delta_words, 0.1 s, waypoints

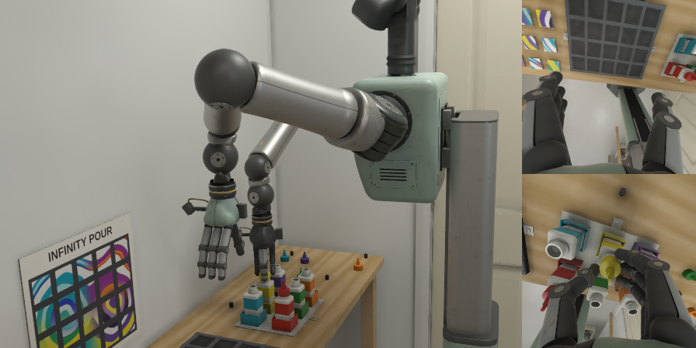R -15 632 1628, 1 100 0, 4 0 100, 28, tips 0 -22 145, 23 17 147, 0 24 148, -23 18 146. L -95 450 1244, 0 100 0, 37 0 93, 126, tips 0 76 145, 23 -74 147, 0 -74 147, -23 -74 147. Base. Camera 1575, -1 20 98, 100 4 0

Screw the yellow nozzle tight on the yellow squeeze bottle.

R left 2 down 1 cw 31 close 17t500514494i500494497m500487495r500495498 L right 0 tipaway 0 B500500500
